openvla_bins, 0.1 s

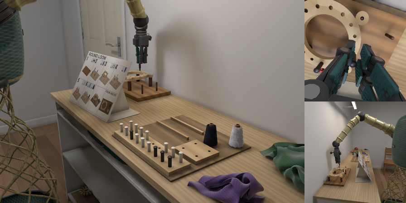R -62 -244 1710, 1 95 33, 56 27 -79, 13. Base. Camera 521, -1 -95 -33

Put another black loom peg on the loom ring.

128 135 131 128 128 128 16 128 128 128
